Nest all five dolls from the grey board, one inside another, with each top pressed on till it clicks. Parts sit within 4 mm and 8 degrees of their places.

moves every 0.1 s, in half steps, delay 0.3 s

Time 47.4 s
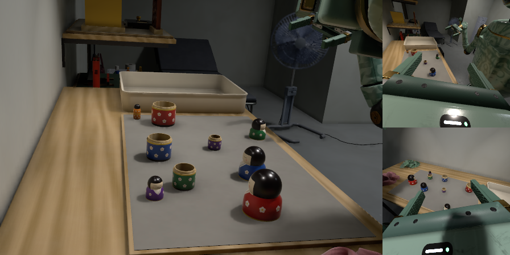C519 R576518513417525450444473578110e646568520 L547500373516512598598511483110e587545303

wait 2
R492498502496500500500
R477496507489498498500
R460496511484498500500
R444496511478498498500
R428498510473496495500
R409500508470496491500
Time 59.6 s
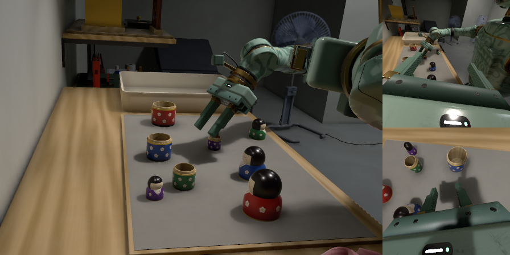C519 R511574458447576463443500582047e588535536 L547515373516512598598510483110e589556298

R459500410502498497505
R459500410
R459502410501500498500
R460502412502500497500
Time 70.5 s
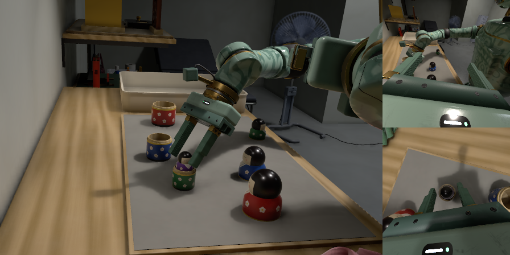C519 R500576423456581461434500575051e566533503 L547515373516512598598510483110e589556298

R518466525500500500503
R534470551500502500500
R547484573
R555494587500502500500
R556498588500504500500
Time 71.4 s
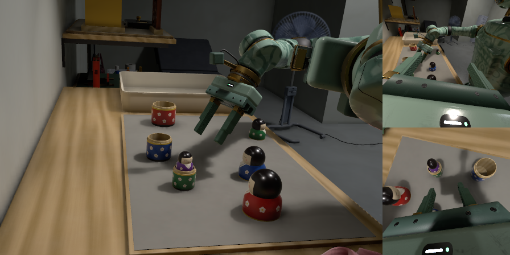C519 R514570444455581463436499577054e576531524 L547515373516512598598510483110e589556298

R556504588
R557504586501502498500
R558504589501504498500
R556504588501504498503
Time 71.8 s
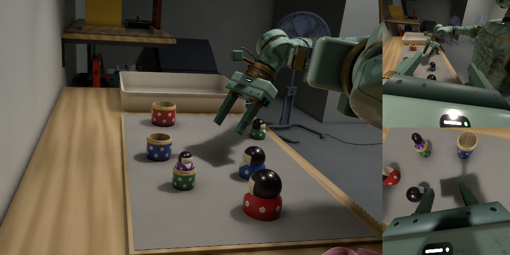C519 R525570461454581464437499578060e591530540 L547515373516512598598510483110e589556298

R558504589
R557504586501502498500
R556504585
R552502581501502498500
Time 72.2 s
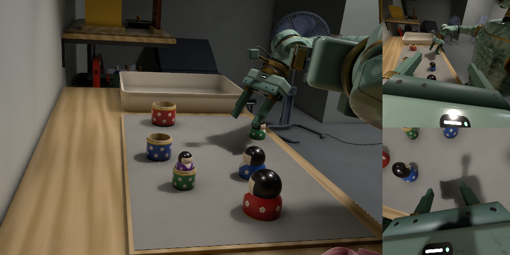C519 R539571482454582465440499580063e611528552 L547515373516512598598510483110e589556298

R541502563
R530500544501502498503
R514500523
hold
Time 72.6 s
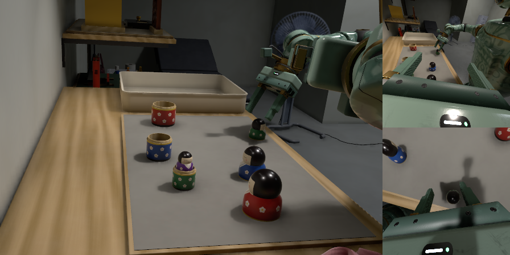C519 R550572499454582467441500581063e634523557 L547515373516512598598510483110e589556298

hold
hold
hold
hold
R493514496500500500497
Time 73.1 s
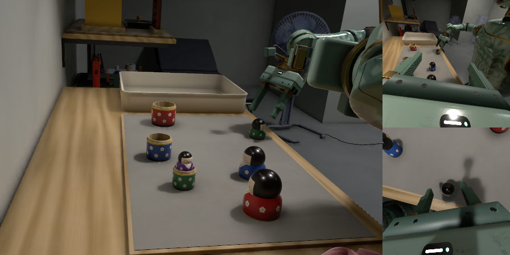C519 R553572503454582467441500581066e641521558 L547515373516512598598510483110e589556298

R487530494
R489538495
R495534497
R499526497
R500516500
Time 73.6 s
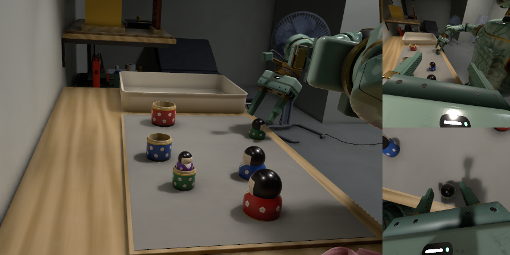C519 R551576503454582467441500581063e638522558 L547515373516512598598510483110e589556298

hold
hold
R502498501499500502460
R500500500500500500460
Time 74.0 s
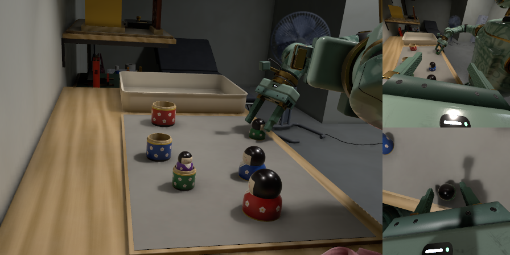C519 R550581502454582467441500581063e637524557 L547515373516512598598510483110e589556298

R500500500500500500460
R500500500500500500490
R500500500500500500490
R500500500500500500490
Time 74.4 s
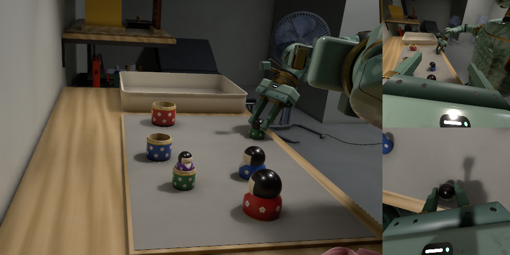C519 R550581502454582467441500581037e637524557 L547515373516512598598510483110e589556298

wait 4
R497478489
R489458472
R475454445500498500500e445504494
R463460419e412510486
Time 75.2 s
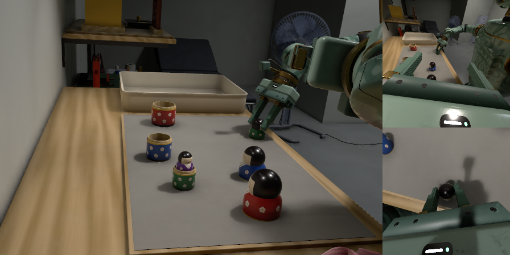C519 R550581502454582467441500581037e637524557 L547515373516512598598510483110e589556298

R456468407500496500500e396512479
R455470405
R456472403499496502500
R456474403499496502500
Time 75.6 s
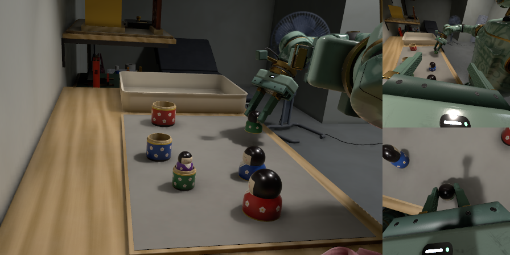C519 R544572489455582466440500580037e626525556 L547515373516512598598510483110e589556298

R456476403
R454478402499496502500
R456480403499496502500
R456480403500496500500
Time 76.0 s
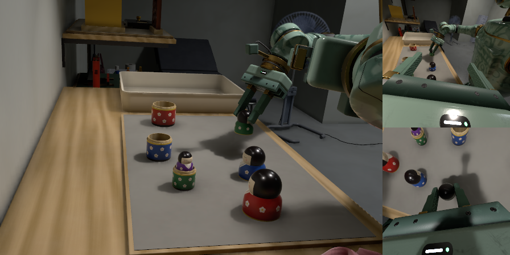C519 R534567468456582465438500578037e603528548 L547515373516512598598510483110e589556298

R455482405
R455484405499496502500
R456486403
R457488408499496502500
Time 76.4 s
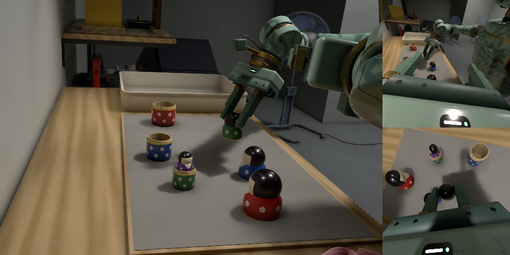C519 R524563448457583464436500577037e583527533 L547515373516512598598510483110e589556298

R468492426
R476496450
R488498477
hold
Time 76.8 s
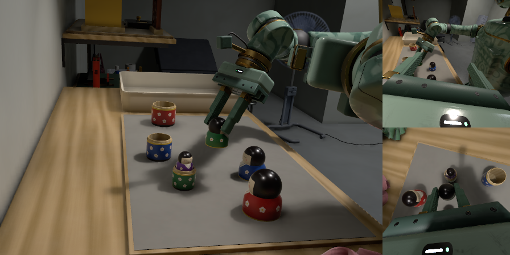C519 R515560428457582463434500575037e570525515 L547515373516512598598510483110e589556298

hold
hold
hold
hold
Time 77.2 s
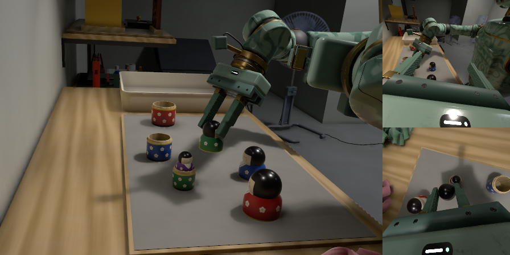C519 R512560423457582462434500575037e567524508 L547515373516512598598510483110e589556298

R475502499
R449506499
R444516499
R454526498500500500500
R475536499
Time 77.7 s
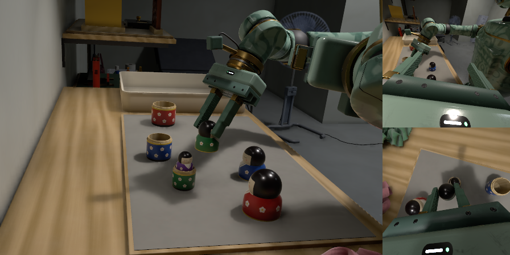C519 R509561423457582462434500575037e566525508 L547515373516512598598510483110e589556298

R491540499
R499536502
R502526501
R502520501
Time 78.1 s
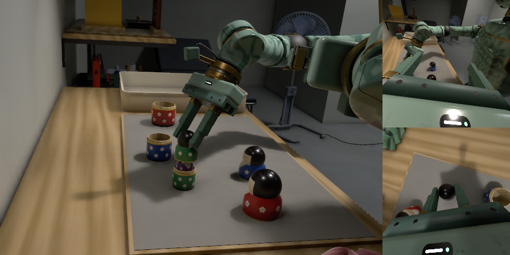C519 R501567423457582462434500575037e565527503 L547515373516512598598510483110e589556298

R502518501
R502520501
R500528500
hold
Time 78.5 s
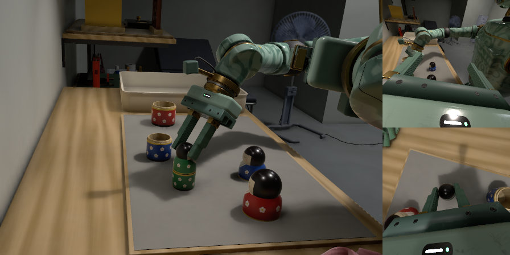C519 R501572423457582462434500575037e566531503 L547515373516512598598510483110e589556298

hold
hold
hold
R502500501
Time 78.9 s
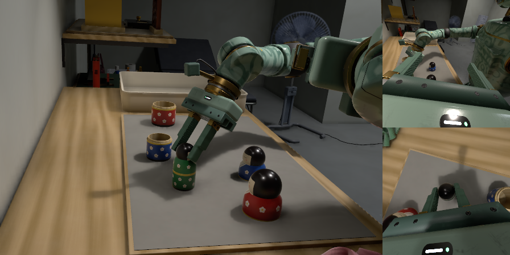C519 R501573422456581462433499575037e566532503 L548515373516512598598510483110e589556298

R502474501
R500440504501502498500
R502414515500506500500
R500432547500516500500
R493458577500526500500
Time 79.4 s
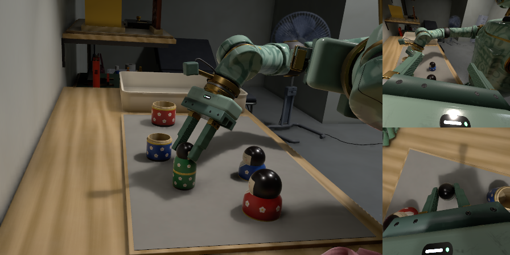C519 R501573423457582462434500575037e566531503 L547516373516512598598510483110e589556298

R490480593497528501500
R493490589500526500500
R495494570500522500500
R498498546500516500500
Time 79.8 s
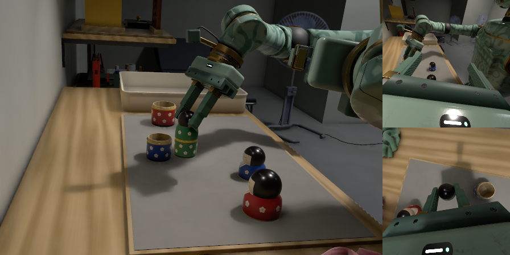C519 R500558432453582468443499582037e567522509 L547515373516512598598510483110e589556298

R499500525
hold
R500498500
hold
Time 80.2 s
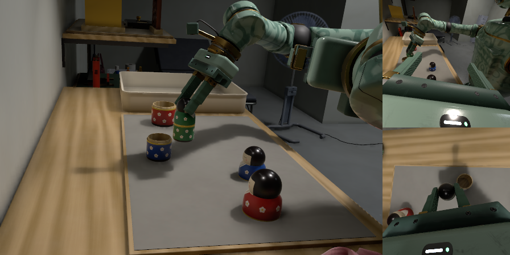C519 R498557447449582475456500590037e571521518 L547515373516512598598510483110e589556298

hold
hold
R479498515
R456500530
R443502536
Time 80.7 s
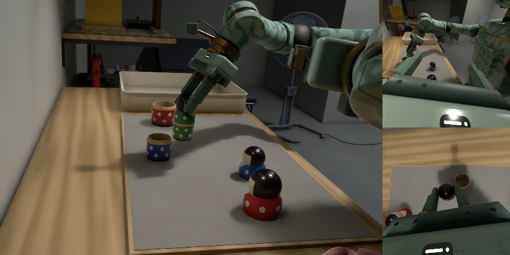C519 R498557448449582476457500590037e571521518 L547515373516512598598510483110e589556298

R443504536
R461512525
R484522511
R498528503
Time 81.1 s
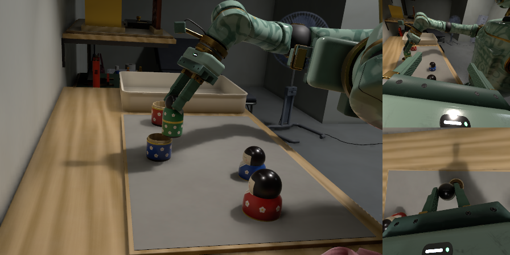C519 R490558453449582475457500590037e570522517 L547515373516512598598510483110e589556298

R500532500
R500540500
R500548500
R502538501
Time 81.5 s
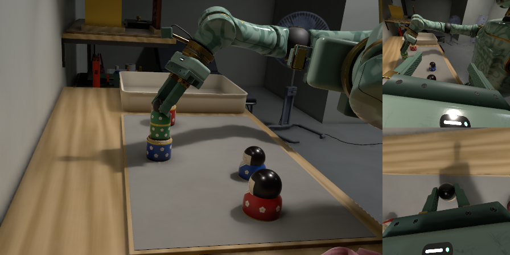C519 R485562457448582476457500590037e570524515 L547515373516512598598510483110e589556298

R502524501500500500524
hold
R501502498
hold
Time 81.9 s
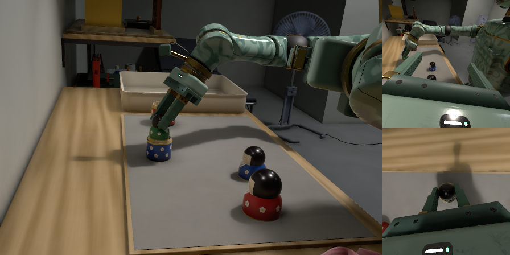C519 R485571457448582476457500590037e570529515 L547515373516512598598510483110e589556298

hold
hold
R511474497500496500500
R526452492500488500504
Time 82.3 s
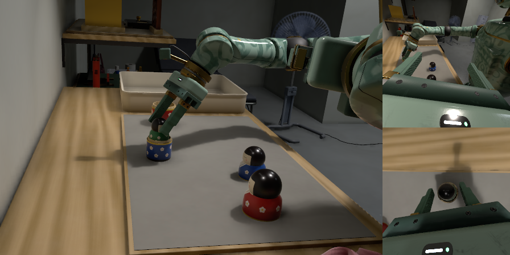C519 R485572457448582476457500590061e570530515 L547515373516512598598510483110e589556298

R560454483500478500500
R591472473500470500500
R608488469500466500500
R610500469500466500505
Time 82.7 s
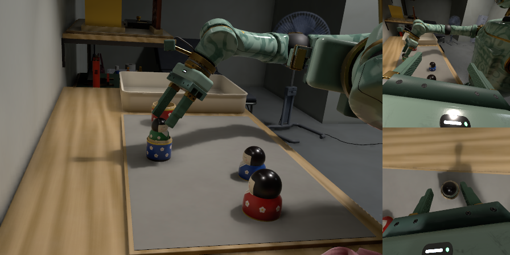C519 R487567456449582474454500589065e571527516 L547515373516512598598510483110e589556298

R611510467500466500500
R612516465500464500503
R610520466500464500500
R606522468501466498500
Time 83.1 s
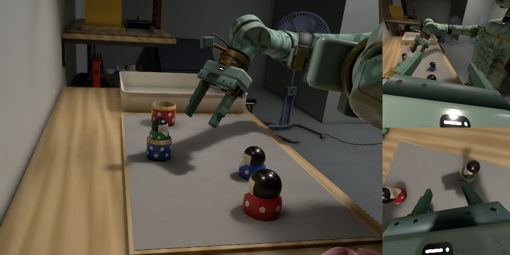C519 R508564450456582463435500576070e577527526 L547515373516512598598510483110e589556298

R586522475499474497500
R557518483498482499500
R531510491500490500500
hold
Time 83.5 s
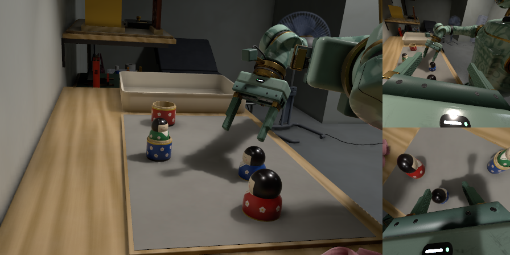C519 R533567442467581452417499555073e583530533 L547515373516512598598510483110e589556298

hold
R500500500
hold
hold
R498518496
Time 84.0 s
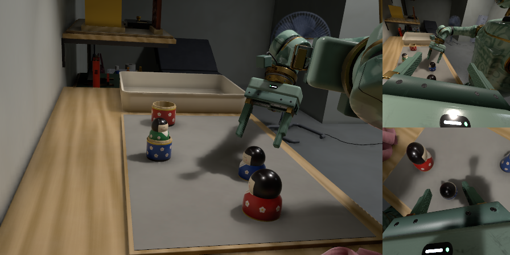C519 R539569441470581450414499550073e585532534 L547515373516512598598510483110e589556298

R494536491
R494544491
R498540496
R501528498
R500518500
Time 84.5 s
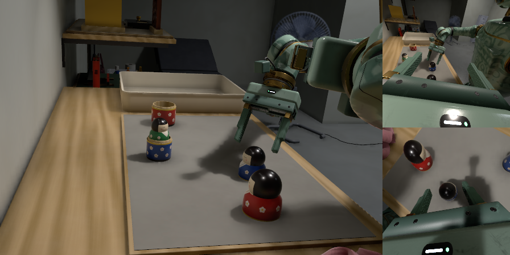C519 R538573440471581450413500550073e584534533 L547515373516512598598510483110e589556298

hold
hold
hold
R502498501500500500460
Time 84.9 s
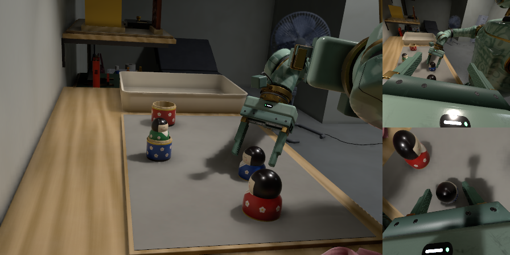C519 R538579439471581450413500550073e585538532 L547515373516512598598510483110e589556298

R502500501500500500460
R500500500500500500460
R500500500500500500490
R500500500500500500490
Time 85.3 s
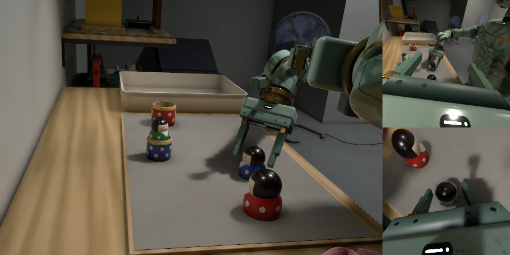C519 R538580439471581450413500550053e585538532 L547515373516512598598510483110e589556298

R500500500500500500490
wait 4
R496478502500504500500
R488456504500510500500
R470442510500520500500
R452438518500530500500
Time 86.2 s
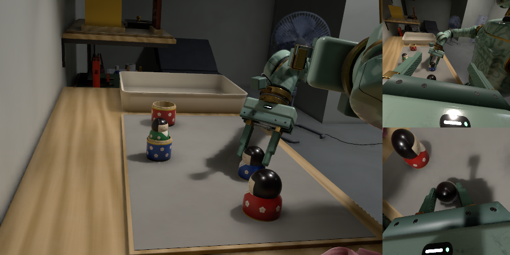C519 R538580439471581450414500550047e585538532 L547515373516512598598510483110e589556298

R440440522497534501500
R434444523497536501500
R433450525500534500500
R431452526502534501500
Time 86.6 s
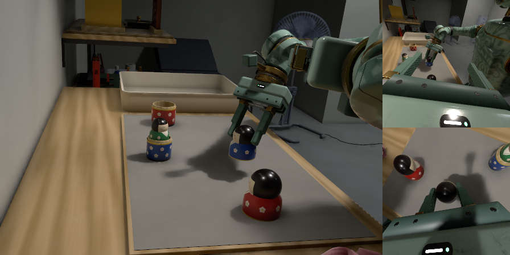C519 R530568442463581456423500564047e582532531 L547515373516512598598510483110e589556298

R431458526499534502500
R432464527499532502500
R446476523500526500500
R463488515502518501500
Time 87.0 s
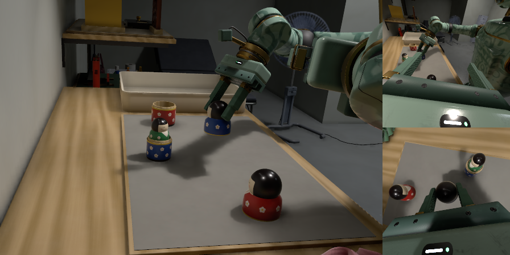C519 R514558448453582466442500582047e578525528 L547515373516512598598510483110e589556298

R481496507501510503500
hold
hold
R473500507
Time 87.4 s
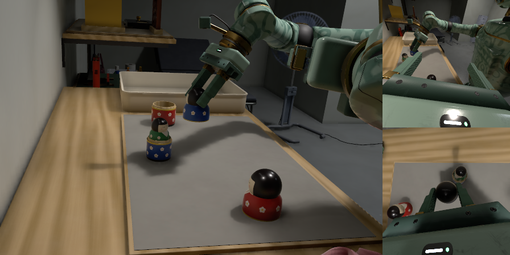C519 R504554452448582475457500590047e574521523 L547515373516512598598510483110e589556298

R442502514
R423504519
R419510521500500500500
R441524516
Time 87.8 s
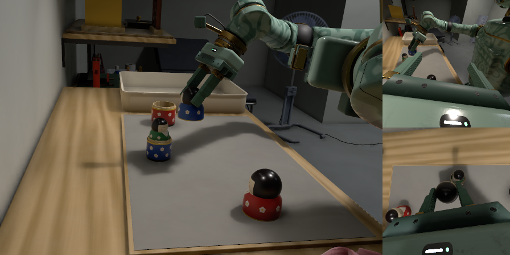C519 R499554453447581475457500590047e574521522 L547515373516512598598510483110e589556298

R470538507
R491546504
R499546502
R500540500
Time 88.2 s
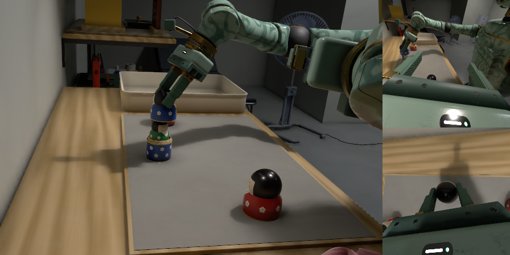C519 R485558456448582475457500591047e570522516 L547515373516512598598510483110e589556298

R501530498
R503522499
R502518501
R500518500
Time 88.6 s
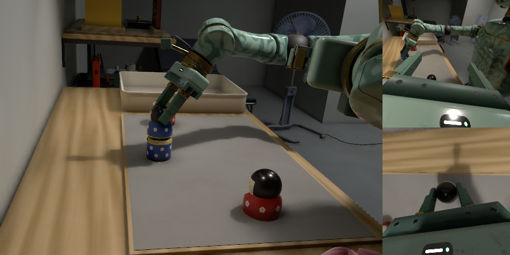C519 R485567457447581475457500591047e570528515 L547515373516512598598510483110e589556298

R500526500
hold
R501524503
hold
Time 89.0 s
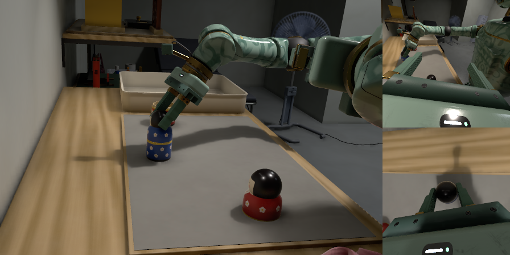C519 R485570456446581475457499590047e571530515 L548515373516512598598510483110e589556298

hold
R502498501
R502472501
R500434500
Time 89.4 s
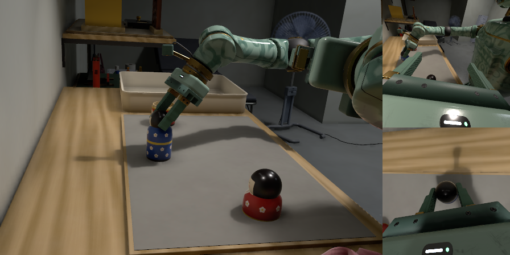C519 R485570456445580475457499590047e571531515 L548515373516512598598510483110e589556298

R504406505500502500500
R510422537500510500500
R514452574500520500500
R517476595500526500500
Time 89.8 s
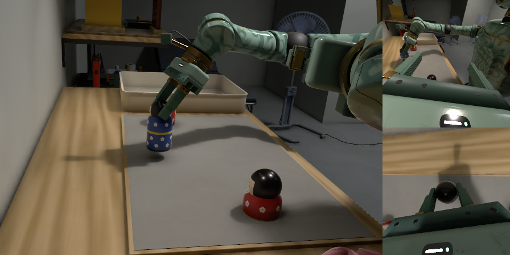C519 R485561457447581476458500591047e570526515 L547515373516512598598510483110e589556298

R519486600500528500500
R519492603500528500500
R519494603500526500500
R519498600500526500500
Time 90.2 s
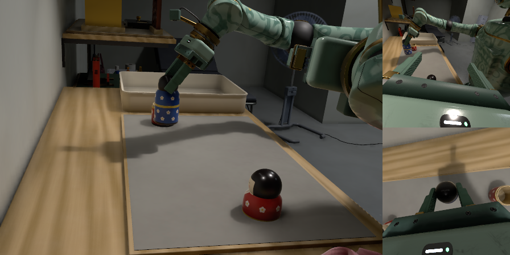C519 R487552472444581484472500596047e574519523 L547515373516512598598510483110e589556298

R517498595500526500500
R514498574500520500500
R510498548500514500500
R507500523
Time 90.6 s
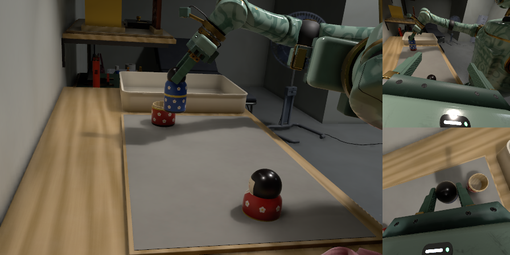C519 R491551494442581495491500600047e583519534 L547515373516512598598510483110e589556298

hold
hold
R500498500
R498498503
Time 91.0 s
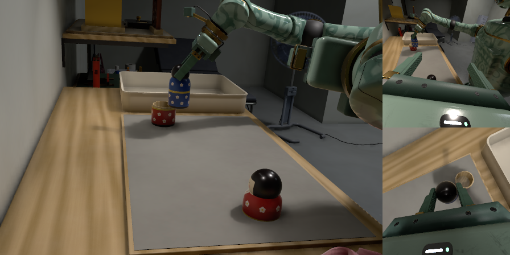C519 R493551503442581500500500600047e587519538 L547515373516512598598510483110e589556298

R488498520
R475500541
R462500559
R458502566
R466506552
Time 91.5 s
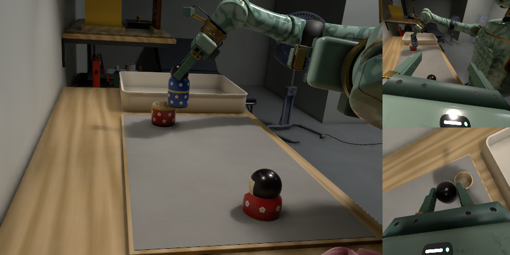C519 R492552505442581500500499600047e587519538 L547515373516512598598510483110e589556298

R480514532
R493518515
R498524503
R500532500
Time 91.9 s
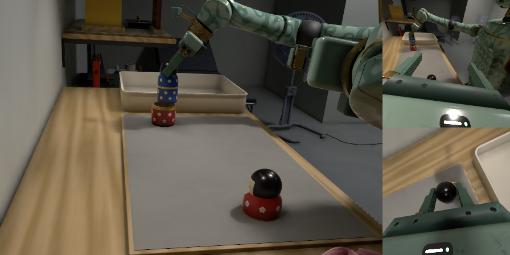C519 R484553517442582500499500600047e585519536 L547515373516512598598510483110e589556298

R500540500
R502546501
R502546501
R501534498
